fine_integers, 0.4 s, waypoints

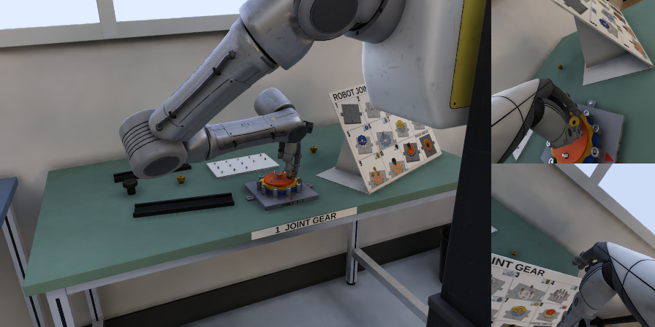R 559 -358 354, 0 0 -100, 100 0 0, 104, tips 9 -10 133, 25 112 135, 7 113 135, -11 113 131. L 481 95 70, 0 2 -100, -76 65 1, 14, tips 16 -36 134, 26 -66 135, 5 -66 135, -11 -43 67. Base. Camera -458 552 514, 88 -30 -37, -35 -94 -5
55906,-35798,35391,-22206,-22210,15,10370,876,-999,13307,2489,11227,13491,651,11269,13534,-1137,11310,13134,48088,9526,7019,-13162,28407,288,1387,1621,-3594,13350,2580,-6584,13459,517,-6618,13453,-1108,-4341,6696,0,0,0

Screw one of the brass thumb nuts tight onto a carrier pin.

55972,-35839,35347,-22208,-22206,12,10370,877,-993,13308,2491,11221,13493,655,11266,13535,-1140,11305,13136,48394,9734,7099,-240,31453,134,51,1921,-6895,11850,2307,-4966,12870,577,-5014,12647,-1109,-4469,6206,3,3,0
